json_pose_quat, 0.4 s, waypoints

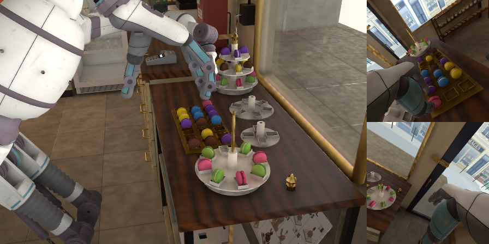R 503 -547 1303, -1 0 -100, 100 1 -1, 119, tips 21 -14 152, 30 130 154, 6 130 155. L 641 242 941, 0 -1 -100, -15 99 -1, 14, tips 22 -33 153, 23 -83 155, 9 -54 93. Base. Camera 532 -1166 1563, 0 88 -47, 100 -2 -4
{"right": {"position": [0.503, -0.547, 1.303], "rotation": [0.003, -0.704, -0.710, 0.001], "gripper": 0.119, "thumb": [0.021, -0.014, 0.152], "index": [0.030, 0.130, 0.154], "middle": [0.006, 0.130, 0.155]}, "left": {"position": [0.641, 0.242, 0.941], "rotation": [0.001, 0.075, -0.997, 0.003], "gripper": 0.014, "thumb": [0.022, -0.033, 0.153], "index": [0.023, -0.083, 0.155], "middle": [0.009, -0.054, 0.093]}, "base": [0.000, 0.000, 0.000]}

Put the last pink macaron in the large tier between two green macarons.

{"right": {"position": [0.503, -0.547, 1.302]}, "left": {"position": [0.641, 0.243, 0.906], "rotation": [0.001, 0.084, -0.997, 0.001], "index": [0.023, -0.082, 0.155], "middle": [0.009, -0.054, 0.092]}}
